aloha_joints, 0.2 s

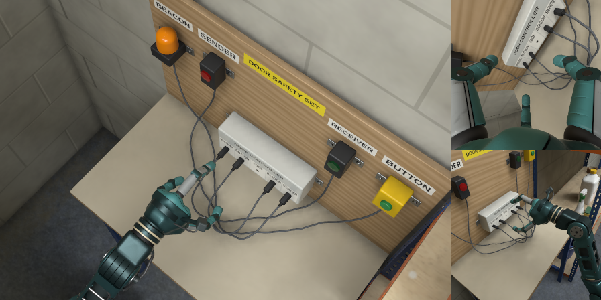R joints 11 12 136 27 -49 165, 582 -11 197, 86 15 -49, -48 -8 -87, 105, tips 0 -61 153, 53 30 153, -53 31 153. Torso joints 589. Camera 343 -395 1363, 26 32 -91, 76 -65 -1
[0.189, 0.201, 2.368, 0.479, -0.855, 2.886, 0.71, 0.000, -0.061, 0.153, 0.053, 0.030, 0.153, -0.053, 0.031, 0.153, 0.589]

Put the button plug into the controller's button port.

done
